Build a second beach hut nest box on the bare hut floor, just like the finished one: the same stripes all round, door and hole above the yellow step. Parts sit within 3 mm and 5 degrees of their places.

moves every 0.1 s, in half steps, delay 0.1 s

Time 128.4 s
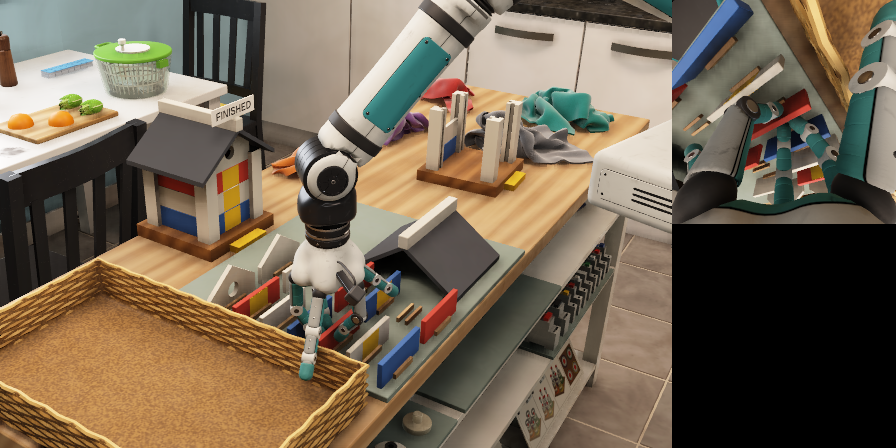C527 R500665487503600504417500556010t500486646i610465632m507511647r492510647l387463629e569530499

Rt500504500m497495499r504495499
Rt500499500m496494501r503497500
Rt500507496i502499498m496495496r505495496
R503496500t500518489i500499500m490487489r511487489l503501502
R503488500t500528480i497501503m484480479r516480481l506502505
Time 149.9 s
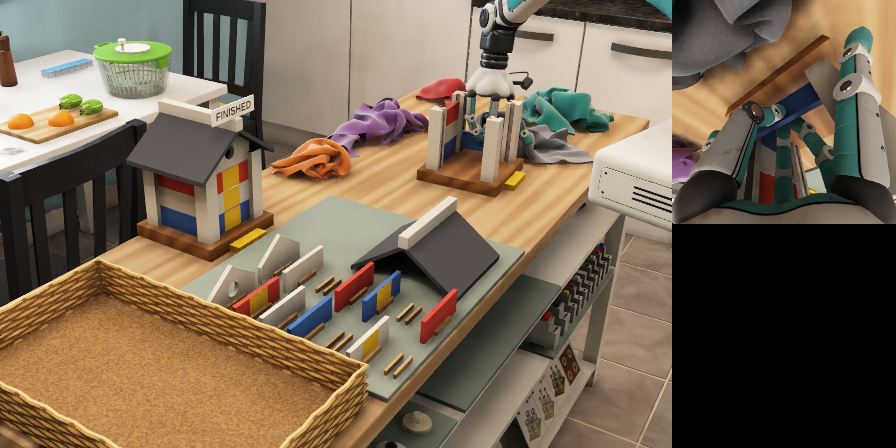C527 R587660669493598484450483415005t500489646i594469644m507508647r493508647l411471645e619548594

Rt500499500i501500500m500501500r500501500
hold
Rt500499500i502500499m501501500r499500500
Rr499500499
Rt500497499i504499498m502502499r497503499l496499498
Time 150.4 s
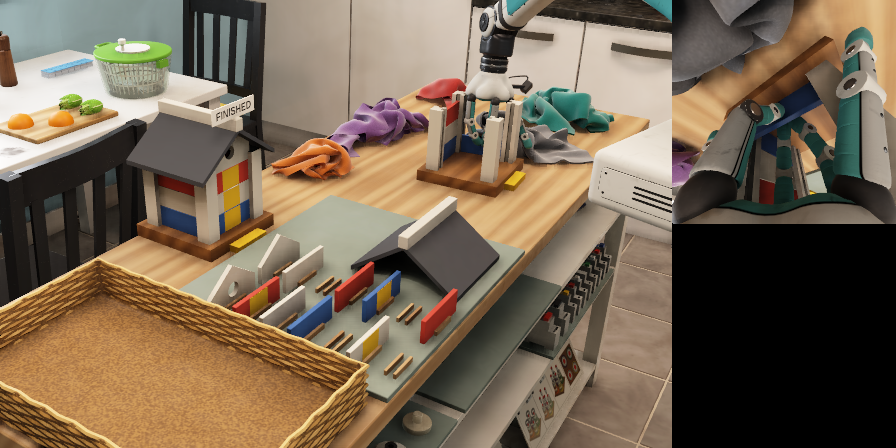C527 R587661669492599485450483415010t500487647i595469643m508510647r492510648l411471645e619548594

Rt500493499i508497495m503504499r496506499l489497494
Rt500494500i510497493l487496492
R500498497t500497500i513496490r498503500l487496492
Rr500501500l488496491
Rt500501500i508497493l490497493
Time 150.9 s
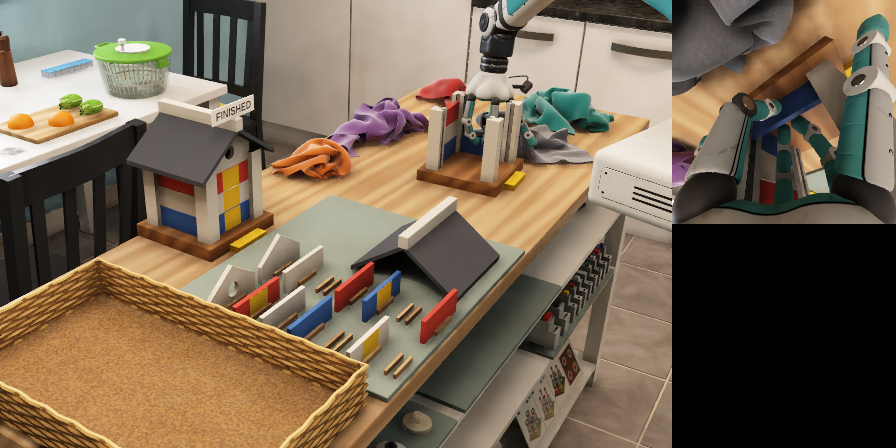C527 R587661669492599484450483415020t500481646i606466635m511514646r489515647l398467637e619548594

Ri504498496l492497493
Ri503498496
Ri502499498l498499498
hold
R501488499l497499498
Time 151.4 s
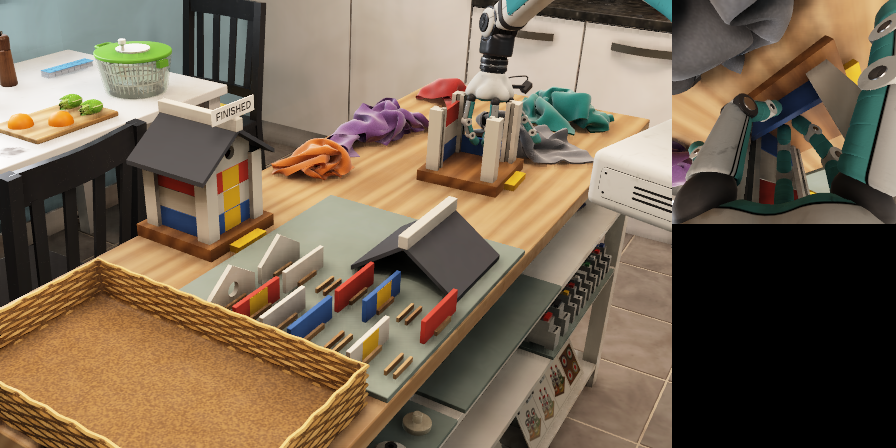C527 R587661669492599485450483415020t500482646i612463629m511514646r489515646l390464632e619548594

R501474499l498499498
R503454497
R502438496
R500428497
R500424497
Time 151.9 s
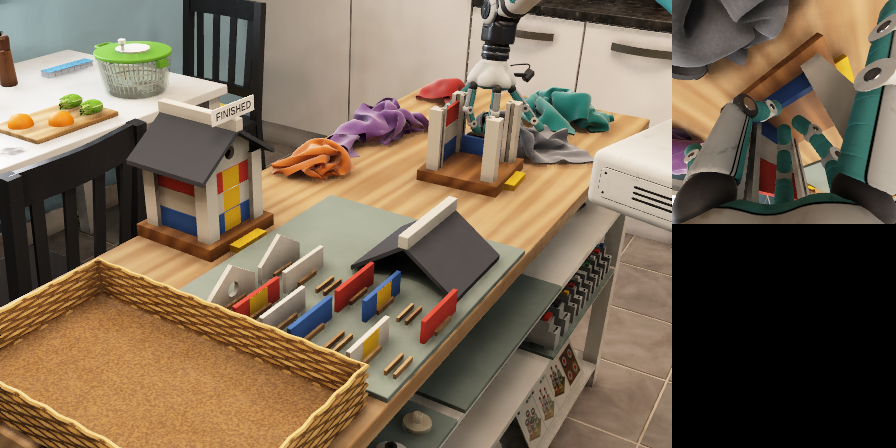C527 R587648669492599485450483415020t500482646i613463629m511514646r489515646l387463629e620540592

R499424496
R493432490500502500500t500498500m501502500r499501500
R471454461500514497500
R448474428500524494500
R434484411500528492500
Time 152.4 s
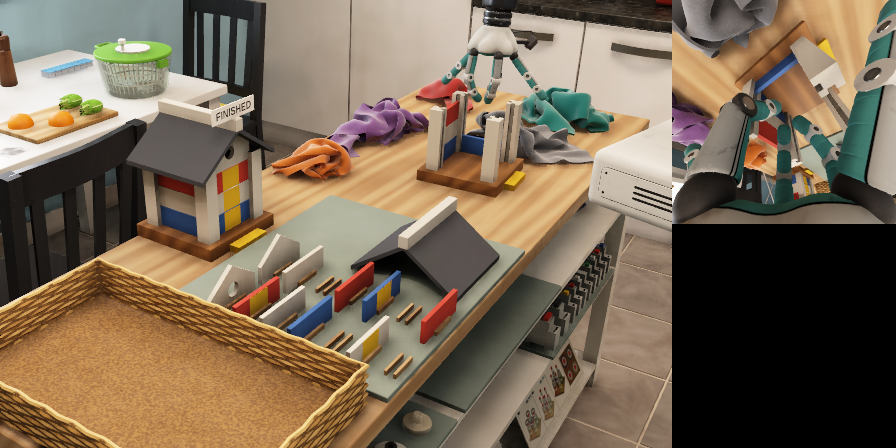C527 R583634663493599486444484419023t500481646i613463629m512516646r489516646l388463629e618527584

R433488406500530492500
R434490408500532492500
R434490411500532492500
R433492409500530492500
R433498409500530492500
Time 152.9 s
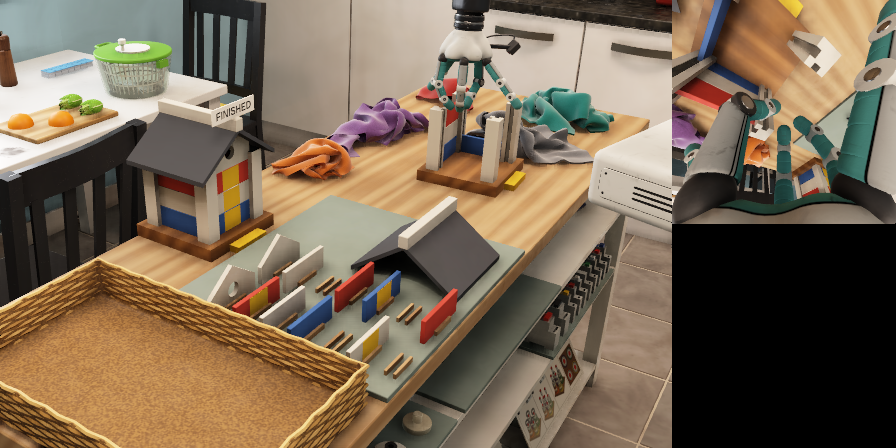C527 R564631639497599488422490438024t500480646i613463629m512516646r488516647l388463629e610515570

R434504411500532494500
R436510409500532494500
R436514409502532493500
R436520412503530494500
R436520412503530497500
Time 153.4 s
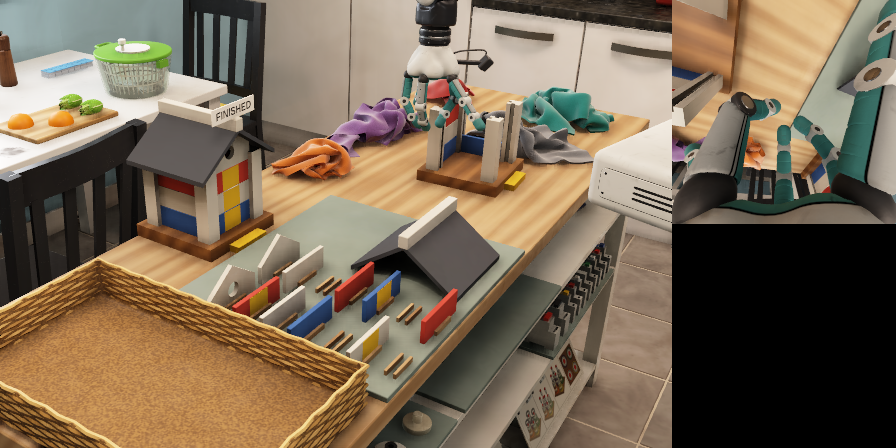C527 R544635611501600491406498467024t500480646i613463629m512516646r488516647l388463629e601512559

R437520411503532497500
R437520411503532497500
R437520411503532497500
R436520412503532497500
R437520411504532499500
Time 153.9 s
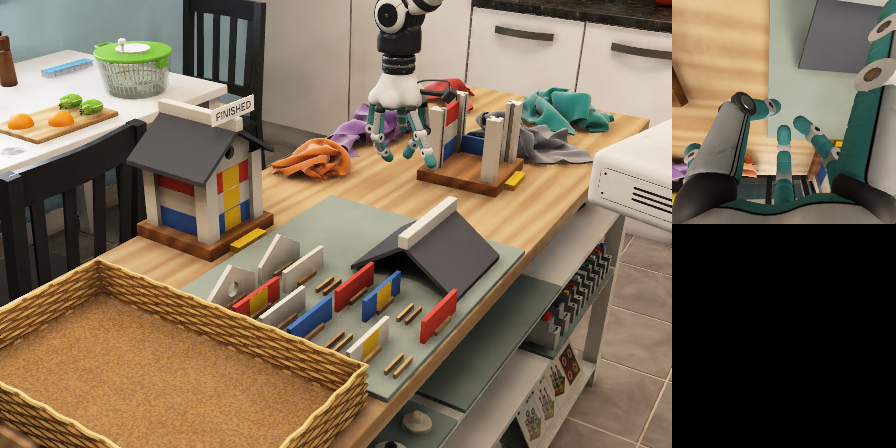C527 R528640589502600494400502493024t500480646i613463629m512516646r488516647l388463629e591513549

R437520411504532499500
R437520411503532500500
R439522412503532500500
R437520414504532502500
R437520411503532503500
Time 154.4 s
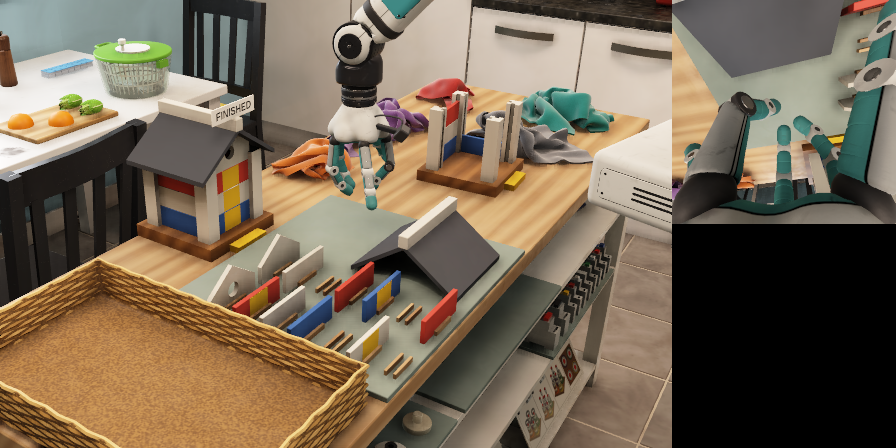C527 R510647565503600497403503524024t500480646i613463629m512516646r488516647l388463629e580519538

R437518411503532503500
R436520412501532501500
R438522415501530501500
R454530434503524503500
R470534454501516504500
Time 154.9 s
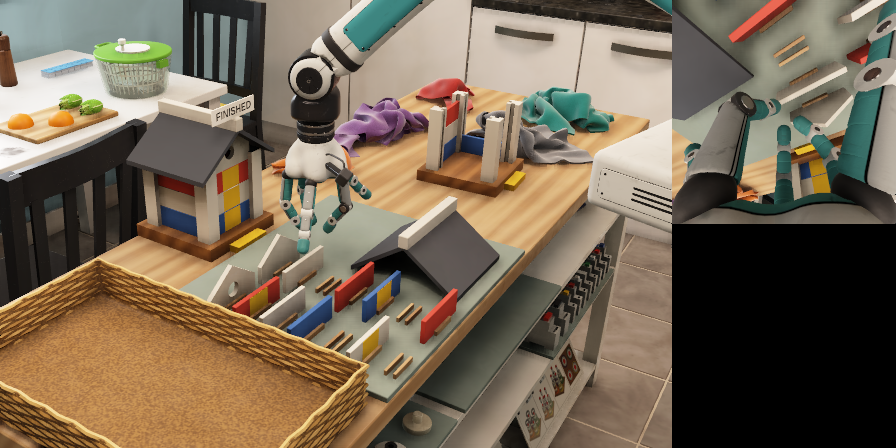C527 R492653542501600500414501551024t500480646i613463629m512516646r488516647l388463629e570528527

R486522477500508503500
hold
hold
hold
hold
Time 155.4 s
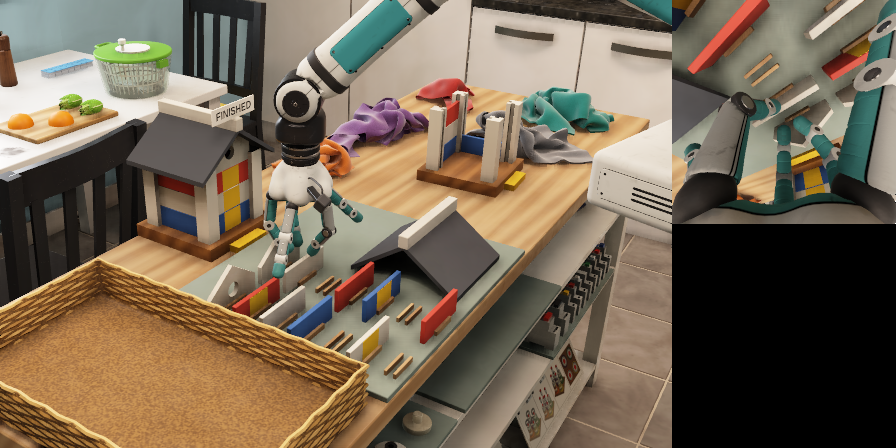C527 R489657537500600500417500555024t500480646i613463629m512516646r488516647l388463629e568531525

hold
hold
R504498502
hold
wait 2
R504512499
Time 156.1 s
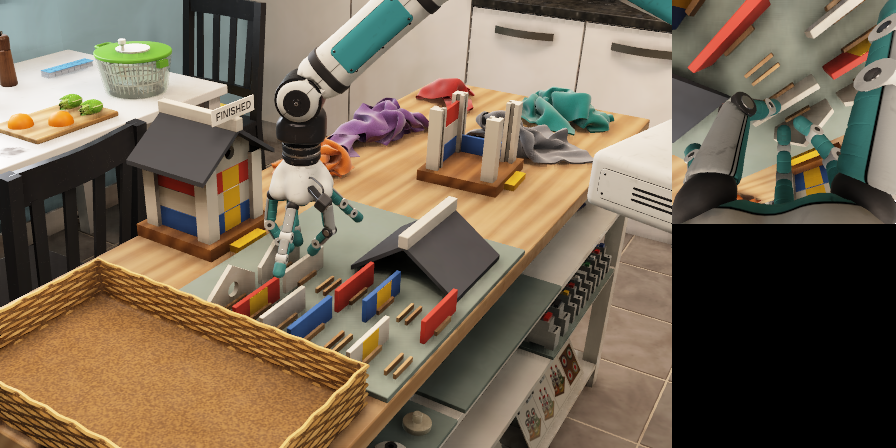C527 R489658538500600500417500555024t500480646i613463629m512516646r488516647l388463629e568531525

R504528499t500501500m499499500r501499500
R503530500t500505500m497497500r503496500
R503524500
Rt500505500m497496500r503496500
R503502500t500505500m497496500r503496500
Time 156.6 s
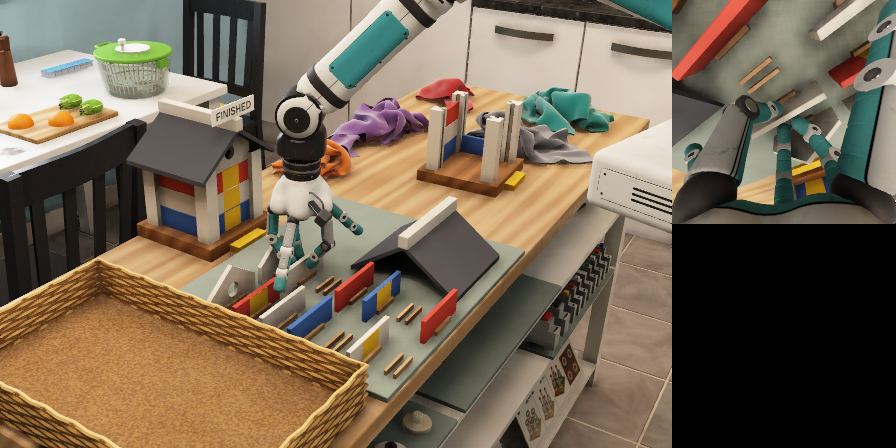C527 R489664537500600500417500555015t500485646i613463629m509513646r491513647l388463629e566535526

Rt500504500m497496500r503496500
Rt500505500m497496500r503496500
Rt500505500m497496500r503495500
Rt500499500m497495500r501499499
Rt500506496m496494496r505494495l500501500
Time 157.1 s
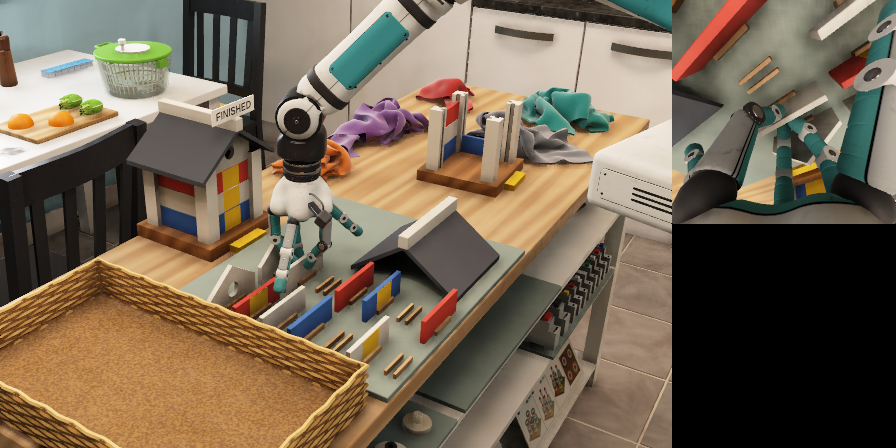C527 R489664538500600500417500555007t500489648i613463629m507510648r493510648l388463629e566535526

R504498499t500518487i497501503m490487488r511486488l503501502
R503488500t500528479i494502505m485481482r516479482l505502505
R503474500t500529477i493503506m485480481r516478481l506502505
R503454500t500528478i494502505l506502505
R506438503t500527479i494502505l506502505
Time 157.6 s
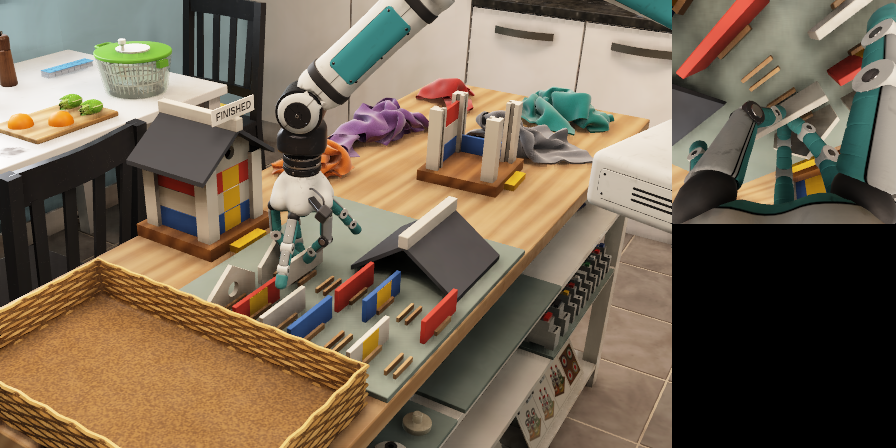C527 R489659538500600500417500555003t500490646i606466635m506508646r495508646l394465635e568532525

R522440526499492499500i494502505l506502505
R540452550499482499500i494502504l506502504
R556462571500474500500i497501502r514478481l506502504
R564466582500470500500
R567468585500470500500i496501502l505502503
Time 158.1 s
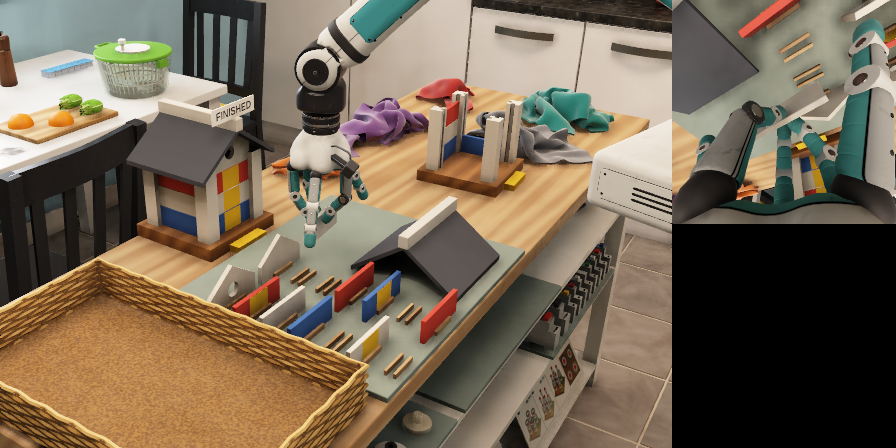C527 R500647552500600500408500540003t500490646i600468640m506508646r494508646l402468641e577520532

R567468585500468500500
R567468585501468499500
R567470588501470499500i496502502l503501502
R567470588500470500500i496502502l503501501
R567468585500468500500
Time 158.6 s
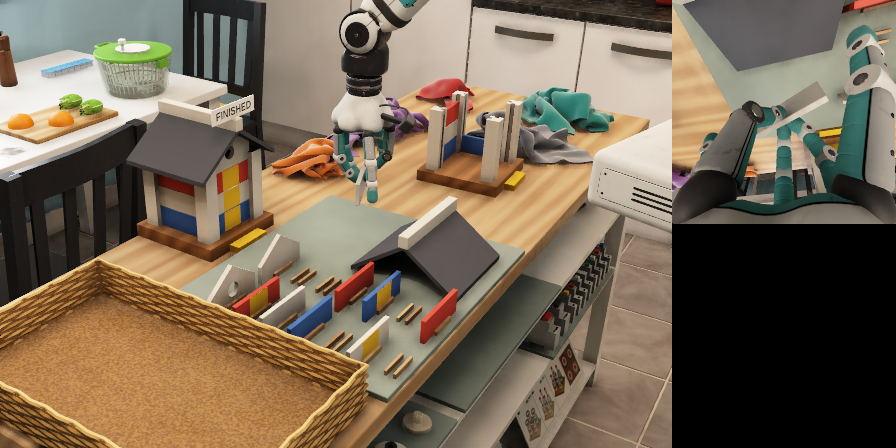C527 R518639576499600499401499511003t500490646i593470643m506508646r494508646l407470644e589511542

R567468585501468499500i496501502
R567470585501468499500l503501501
R569470587501470499500
R569470587500470500500
R566468587500468500500
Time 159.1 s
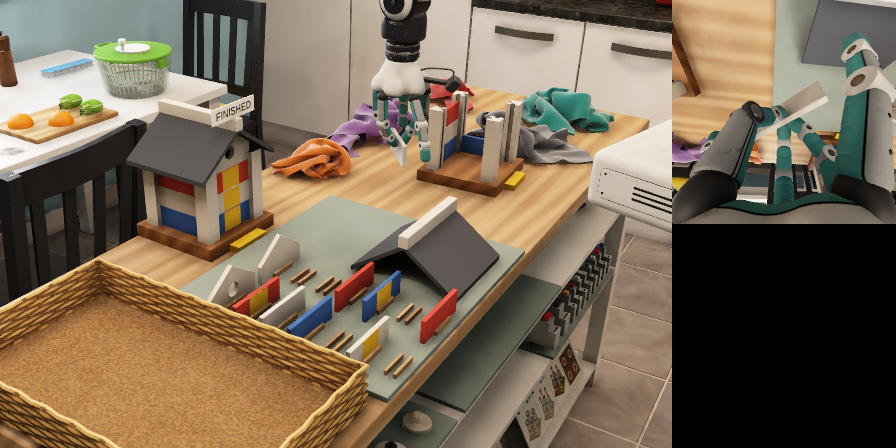C527 R535631600500600499402499481003t500490646i590471645m506508646r494508646l411471645e600507550

R566468587501468499500
R567470585501468499500
R569470587500470500500
R569472587500470500500
R567476588503468500500
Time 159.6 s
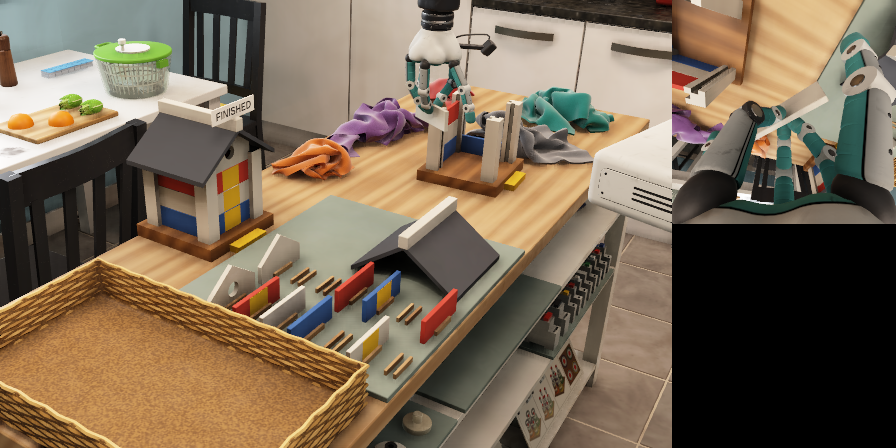C527 R553623624500600499412499453003t500490646i590471645m506508646r494508646l411471645e608506558

R569484587501468499500
R569490587500470500500
R569496589500470500500
R569498589501468501500r513477481
R570498588503468500500
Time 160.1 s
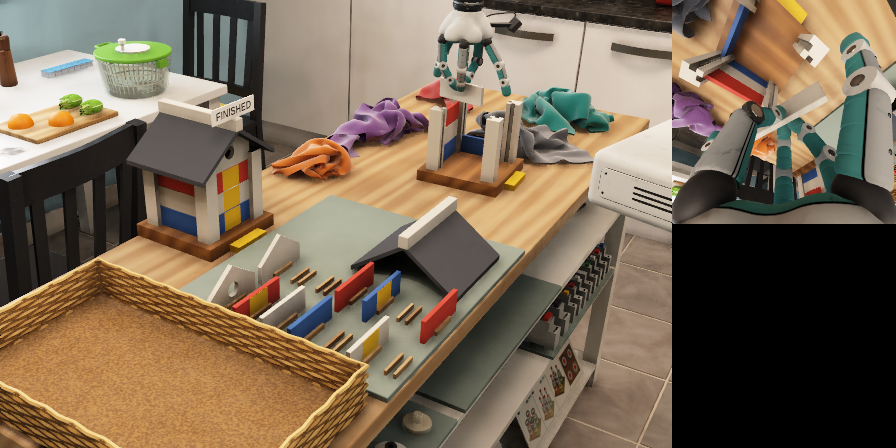C527 R573621651499600499432499427003t500490646i590471645m506508646r494508646l411471645e615512569

R569498587501470499500
R566500584500470500500
R559504574501474501500
R538514546503484500500
R515520516501492499500
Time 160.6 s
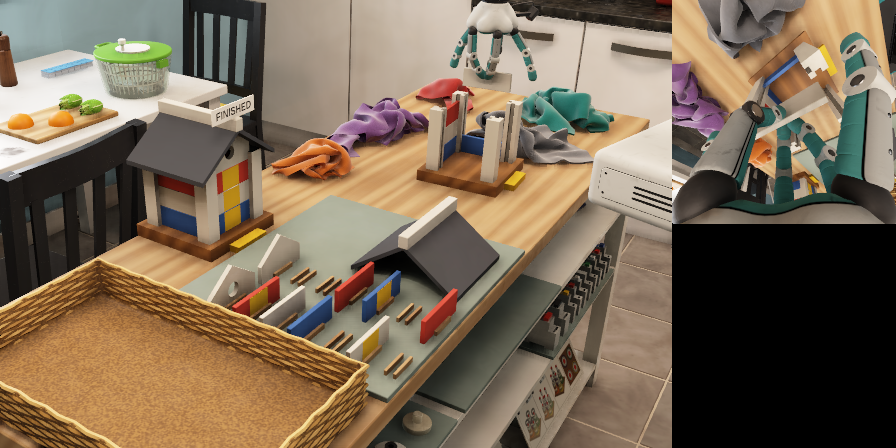C527 R587623669499600499449499414003t500490646i590471645m506508646r494508646l411471645e620521581

R503512500
hold
hold
R501498499
hold
hold
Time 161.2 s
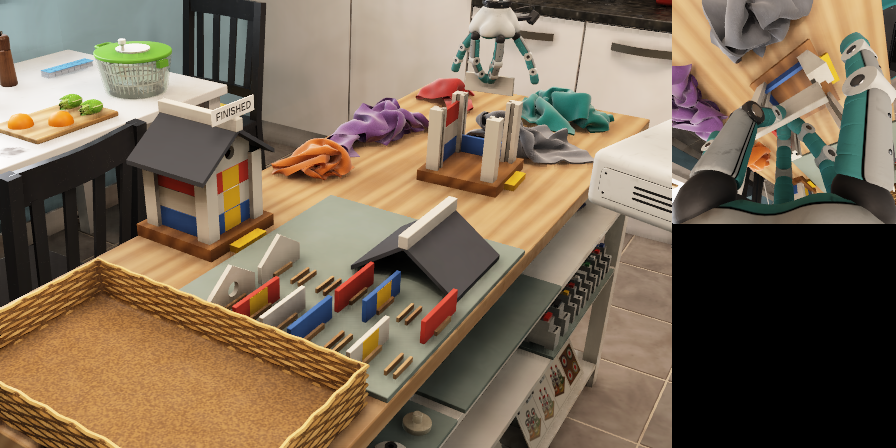C527 R587625669500600499450499414003t500490646i590471645m506508646r494508646l411471645e620522581

R500498497
hold
R500498497
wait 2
R501502499500500503500
R501504499
R501506499501498504500
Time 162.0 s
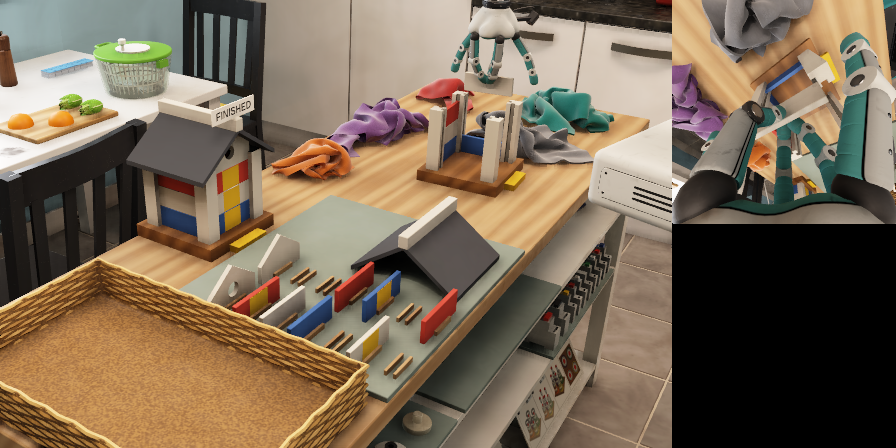C527 R587625669499600499450499414003t500490646i590471645m506508646r494508646l411471645e620523581

R500504497m486481483r513476480
R503504497
R501504499
R501506499
R500506497
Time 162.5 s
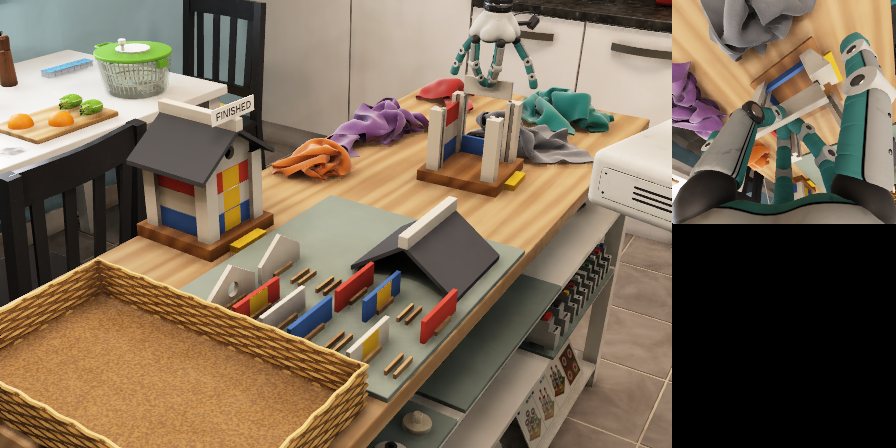C527 R586627669497600500451499413003t500490646i590471645m505508646r494508646l411471645e620523582

R502506496
R500504497
R501502499
hold
hold
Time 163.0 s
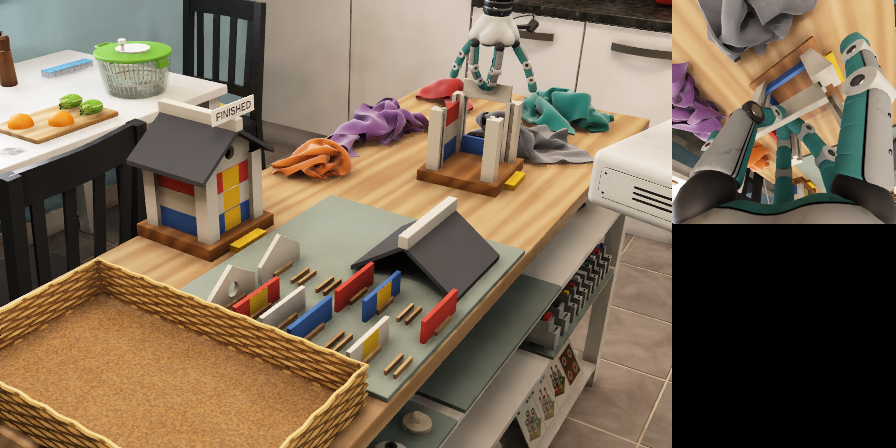C527 R586629669497600500451499413003t500490646i590471645m505508646r494508646l411471645e620523582

hold
R501510499t500522484i499500500m489484487r510479484
R501524499499500501500t500517489m491488491r507483488
R501540499494500506500t500514491m493490493r506485490
R503546500490502507500t500512493m494492494r505487492
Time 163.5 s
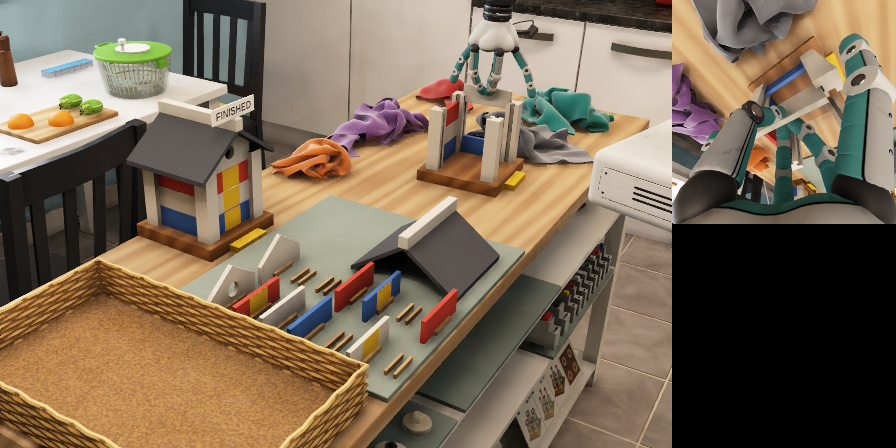C527 R586634669496600498451496413004t500490646i589471645m506508646r493508646l411471645e620526584

R504552499484502510500t500511494m495493495r504488493
R503550500483502511500t500510495m496494496r503489494
R503552500488502508500t500509495m497495497r503489494
R503548497494502506500
R502534496t500508495m497495497r503490494
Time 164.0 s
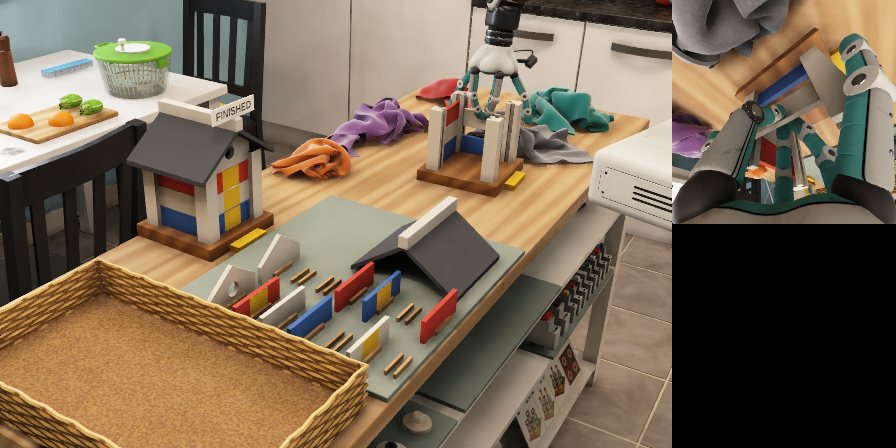C527 R587648669489598486450482415005t500489646i589471645m506509646r493508647l411471645e621539591

R500518497t500506497m498497498r502492496
Rt500502499m499499499r501497498
Rt500499500m500501500r499500500
R501500499
Rt500499500m500501500r499500500
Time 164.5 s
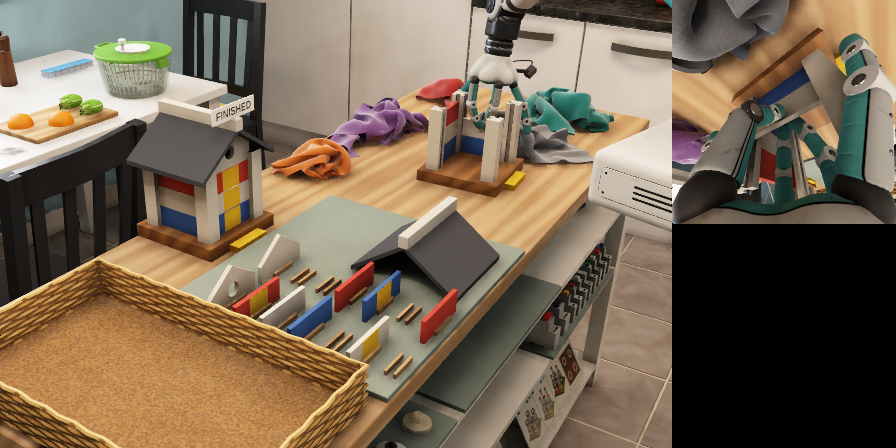C527 R587651669488598486450482415008t500488647i589471645m507510647r492510647l411471645e621540592

Rt500499500m501501500r499501500
Rt500497500m502502500r498502500
Rt500494500i508497496m503504500r496505499l492497496
Rt500495500i513496492r497505499l487496492
Rt500497500i513496492m502503500r499503500l487496492
Ri513496491l487496491
